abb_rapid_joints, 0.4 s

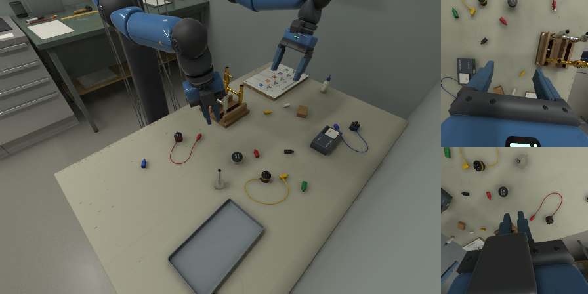R joints -6 45 54 10 -93 30, 694 -108 1070, 8 18 -98, -38 -90 -20, 16. L joints 7 45 57 21 -102 92, 683 209 1101, 2 -34 -94, -100 -7 0, 81. Torso joints 845. Base. Camera 1086 -388 1470, -53 42 -74, 61 79 1
T_ROB_R: MoveAbsJ [-6.5,44.6,54.3,10.0,-93.1,30.5], vmax, fine, tool0;
T_ROB_R: g_MoveTo 15.9;
T_ROB_L: MoveAbsJ [6.7,45.4,56.7,20.7,-102.4,91.6], vmax, fine, tool0;
T_ROB_L: g_MoveTo 81.0;
Set_torso [845.0];
Set_base [0.0,0.0,0.0];

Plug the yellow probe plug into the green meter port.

T_ROB_R: MoveAbsJ [-6.5,44.6,54.2,9.9,-93.1,30.5], vmax, fine, tool0;
T_ROB_L: MoveAbsJ [6.7,45.4,56.6,20.7,-102.3,91.6], vmax, fine, tool0;
Set_base [51.9,11.9,1.1];
